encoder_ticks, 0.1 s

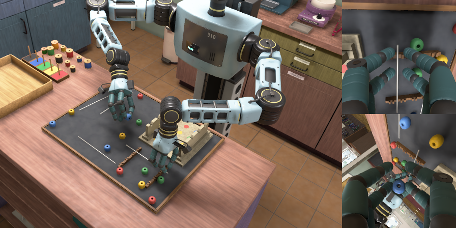R joints 91 55 -100 119 -123 30 67, 531 -47 121, 55 62 -56, -71 0 -70, 16, tips 18 -16 131, 19 16 131, -19 16 131, -19 -17 131. L joints 86 35 -89 86 -102 86 51, 558 162 48, 14 5 -99, 99 0 14, 12, tips 19 14 131, 19 -14 131, -19 -14 131, -19 14 131. Torso joints 685. Base. Camera 1174 576 949, -62 -41 -67, -61 79 8
3083,2668,910,3403,650,2389,2809,16,18,-16,131,19,16,131,-19,16,131,-19,-17,131,3023,2445,1041,3024,890,3025,2632,12,19,14,131,19,-14,131,-19,-14,131,-19,14,131,685,0,0,2048

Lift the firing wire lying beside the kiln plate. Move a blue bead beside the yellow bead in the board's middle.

3083,2668,910,3403,650,2389,2809,17,19,-16,131,19,17,131,-19,2,126,-19,-2,125,3009,2454,1032,3043,865,2996,2643,12,19,14,131,19,-13,131,-19,-14,131,-19,14,131,685,0,0,2048
